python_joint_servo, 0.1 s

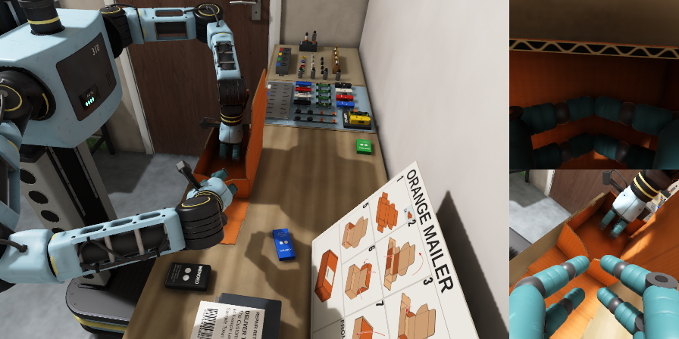R joints 51 63 -54 94 133 -77 -24, 451 -179 123, -14 85 -50, 78 41 48, 9, tips 18 -12 131, 19 14 131, -19 11 131, -19 -17 131. L joints 90 28 -105 99 90 -76 -18, 438 67 4, -4 0 -100, -1 100 0, 0, tips 19 7 108, 19 -6 109, -19 -7 109, -19 7 108. Torso joints 643. Base. Camera 613 -686 634, -11 74 -66, 99 14 0
right.servo_j([0.895, 1.107, -0.944, 1.638, 2.314, -1.348, -0.425])
right.gripper.move(0.009)
right.move_thumb(0.018, -0.012, 0.131)
right.move_index(0.019, 0.014, 0.131)
right.move_middle(-0.019, 0.011, 0.131)
right.move_ring(-0.019, -0.017, 0.131)
left.servo_j([1.575, 0.481, -1.837, 1.734, 1.563, -1.318, -0.308])
left.gripper.move(0.000)
left.move_thumb(0.019, 0.007, 0.108)
left.move_index(0.019, -0.006, 0.109)
left.move_middle(-0.019, -0.007, 0.109)
left.move_ring(-0.019, 0.007, 0.108)
torso.move(0.643)
base.move(0.000, 0.000, 0.000)

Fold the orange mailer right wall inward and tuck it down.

right.servo_j([0.909, 1.112, -0.938, 1.632, 2.224, -1.398, -0.584])
right.gripper.move(0.000)
right.move_thumb(0.018, -0.007, 0.131)
right.move_index(0.019, 0.009, 0.131)
right.move_middle(-0.019, 0.005, 0.131)
right.move_ring(-0.019, -0.012, 0.131)
left.servo_j([1.555, 0.475, -1.849, 1.728, 1.544, -1.303, -0.304])
left.move_thumb(0.019, 0.006, 0.108)
left.move_index(0.019, -0.004, 0.108)
left.move_middle(-0.019, -0.005, 0.107)
left.move_ring(-0.019, 0.005, 0.108)
